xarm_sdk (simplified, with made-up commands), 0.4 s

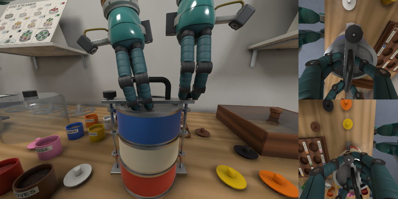R 407 -32 200, 0 -1 -100, -100 3 0, 20, tips 0 -19 145, 12 16 146, -12 20 146. L 389 57 180, 1 -20 -98, 98 18 -3, 30, tips 0 23 144, 12 -24 144, -12 -24 146. Base. Head 9 14. Camera 199 14 230, 96 14 -24, 15 -99 0
right.set_servo_cartesian([406.7, -32.3, 199.5, 179.9, -0.5, -91.9])
right.set_gripper_position(134)
right.move_thumb(0.0, -18.8, 145.2)
right.move_index(11.5, 16.3, 146.0)
right.move_middle(-11.5, 19.9, 146.3)
left.set_servo_cartesian([388.8, 57.0, 179.8, -178.4, 11.5, 100.5])
left.set_gripper_position(199)
left.move_thumb(0.0, 22.6, 144.0)
left.move_index(11.5, -24.1, 144.4)
left.move_middle(-11.5, -24.0, 146.4)
base.move(0.0, 0.0, 0.0)
head.move(8.5, 14.3)

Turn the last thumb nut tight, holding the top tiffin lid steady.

right.set_servo_cartesian([407.1, -29.1, 198.8, 179.5, -0.2, -40.6])
right.set_gripper_position(212)
right.move_thumb(0.0, -23.8, 145.2)
right.move_index(11.5, 25.3, 145.7)
right.move_middle(-11.5, 23.8, 146.3)
left.set_servo_cartesian([389.1, 57.9, 167.6, -178.0, 11.4, 100.5])
left.set_gripper_position(224)
left.move_thumb(0.0, 25.7, 145.5)
left.move_index(11.5, -25.7, 146.4)
left.move_middle(-11.5, -23.6, 146.4)
head.move(8.6, 14.3)
